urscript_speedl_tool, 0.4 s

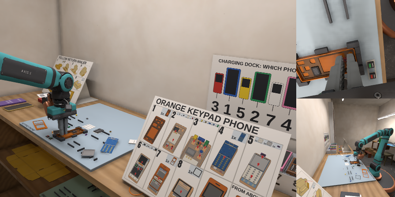R -347 452 962, 1 100 0, -65 0 -76, 7. Base. Camera 496, 1 28 96, 100 -5 0

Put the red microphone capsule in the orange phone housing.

speedl(in_tool([0.000, 0.000, 0.001, 0.00, -0.01, 0.00]), a=5)
rq_move(238)
set_base([0.000, 0.000, 0.000])
